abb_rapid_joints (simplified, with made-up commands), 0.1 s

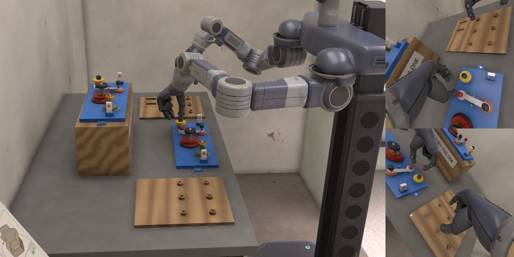R joints 74 70 -58 109 79 -89 1, 447 -301 114, 0 0 -100, 91 42 0, 40, tips 15 9 124, 15 84 125, 7 44 74, -10 40 66, -21 39 60. L joints 12 93 -88 81 83 -62 28, 504 -85 64, -13 1 -99, -70 71 10, 28, tips 15 -25 124, 24 -68 125, 6 -68 125, -10 -40 66, -21 -39 60. Torso joints 483. Base. Camera 588 1461 693, -9 -91 -40, -100 9 2
T_ROB_R: MoveAbsJ [74.3,70.5,-57.6,109.5,78.6,-88.9,1.0], v10, fine, tool0;
T_ROB_R: g_MoveTo 39.7;
T_ROB_R: Set_thumb [15.3,9.2,124.4];
T_ROB_R: Set_index [15.2,84.1,125.5];
T_ROB_R: Set_middle [6.5,43.8,73.8];
T_ROB_R: Set_ring [-9.8,40.2,66.1];
T_ROB_R: Set_little [-21.4,38.8,59.7];
T_ROB_L: MoveAbsJ [12.2,93.0,-88.1,81.0,83.0,-61.9,27.7], v10, fine, tool0;
T_ROB_L: g_MoveTo 27.9;
T_ROB_L: Set_thumb [15.0,-25.5,124.4];
T_ROB_L: Set_index [23.6,-68.3,125.2];
T_ROB_L: Set_middle [6.5,-68.3,125.5];
T_ROB_L: Set_ring [-9.6,-40.3,66.1];
T_ROB_L: Set_little [-21.2,-39.2,59.9];
Set_torso [483.3];
Set_base [0.0,0.0,0.0];

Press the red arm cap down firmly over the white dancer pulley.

T_ROB_R: MoveAbsJ [74.3,70.4,-57.7,109.5,78.5,-88.9,0.9], v10, fine, tool0;
T_ROB_R: g_MoveTo 39.3;
T_ROB_R: Set_thumb [15.3,9.6,124.7];
T_ROB_R: Set_index [15.5,84.2,125.5];
T_ROB_R: Set_middle [6.2,44.0,73.3];
T_ROB_R: Set_ring [-9.8,40.3,65.9];
T_ROB_R: Set_little [-21.3,39.3,59.5];
T_ROB_L: MoveAbsJ [12.3,92.8,-88.2,81.2,82.5,-61.5,27.9], v20, fine, tool0;
T_ROB_L: g_MoveTo 27.7;
T_ROB_L: Set_thumb [15.0,-25.2,124.5];
T_ROB_L: Set_index [24.0,-68.4,125.3];
T_ROB_L: Set_middle [6.5,-68.8,125.4];
T_ROB_L: Set_ring [-9.6,-40.3,66.4];
T_ROB_L: Set_little [-21.0,-38.8,59.7];
Set_base [0.1,-0.1,0.0];
